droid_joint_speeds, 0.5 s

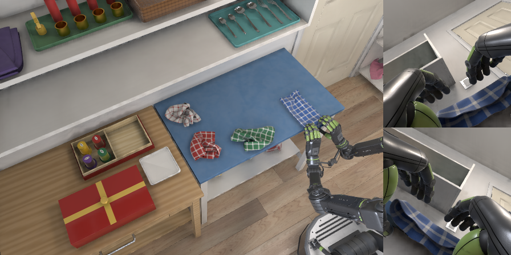R joints 48 7 -118 38 -81 -90 158, 584 -36 785, 94 33 1, -5 12 99, 68, tips 15 5 124, 21 88 125, 4 88 125, -13 88 122, -27 89 109. L joints 36 12 -84 48 -108 -78 149, 577 40 795, 97 -24 0, 3 12 -99, 68, tips 15 -5 124, 21 -89 126, 4 -88 125, -13 -88 122, -28 -91 108. Torso joints 377. Base. Camera 37 932 2206, 50 -21 -84, -44 -90 -4

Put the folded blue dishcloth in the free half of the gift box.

[0.07, 0.10, 0.01, 0.25, 0.00, 0.00, -0.13, 0.29, 0.000, 0.000, 0.000, 0.000, 0.000, 0.000, 0.000, 0.000, 0.000, 0.000, 0.000, 0.000, 0.000, 0.000, 0.000, 0.00, 0.08, 0.01, 0.18, 0.02, 0.06, -0.10, 0.29, 0.000, 0.000, 0.000, 0.000, 0.000, 0.000, 0.000, 0.000, 0.000, 0.000, 0.000, 0.000, 0.000, 0.000, 0.000, 0.000, 0.000, 0.000, 0.000]
